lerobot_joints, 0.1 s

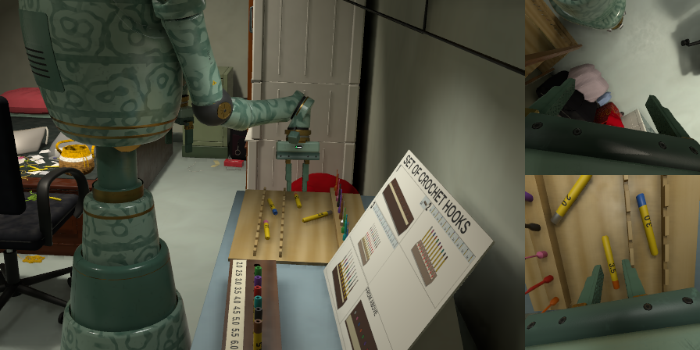R joints 18 -6 -3 71 26 -119 -10, 401 -226 49, -14 -19 -97, -82 58 1, 30. L joints -6 3 -8 109 46 -125 53, 300 210 83, 0 0 -100, 0 100 0, 110. Torso joints 501. Base. Camera -597 -1325 566, 59 74 -31, 78 -62 2
{"right_j1.pos": 17.9, "right_j2.pos": -5.6, "right_j3.pos": -2.5, "right_j4.pos": 71.1, "right_j5.pos": 25.5, "right_j6.pos": -119.3, "right_j7.pos": -10.3, "right_grip.pos": 27, "left_j1.pos": -6.5, "left_j2.pos": 3.3, "left_j3.pos": -8.4, "left_j4.pos": 108.6, "left_j5.pos": 45.6, "left_j6.pos": -124.7, "left_j7.pos": 52.8, "left_grip.pos": 100, "t1.pos": 501.1, "forward.pos": 0.0, "left.pos": 0.0, "turn_left.pos": 0.0}

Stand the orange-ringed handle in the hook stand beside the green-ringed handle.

{"right_j1.pos": 25.5, "right_j2.pos": -8.0, "right_j3.pos": -5.0, "right_j4.pos": 56.8, "right_j5.pos": 19.5, "right_j6.pos": -121.3, "right_j7.pos": -4.2, "right_grip.pos": 27, "left_j1.pos": -6.6, "left_j2.pos": 3.2, "left_j3.pos": -8.5, "left_j4.pos": 108.9, "left_j5.pos": 45.5, "left_j6.pos": -124.7, "left_j7.pos": 52.9, "left_grip.pos": 100, "t1.pos": 501.1, "forward.pos": 0.0, "left.pos": 0.1, "turn_left.pos": 0.0}
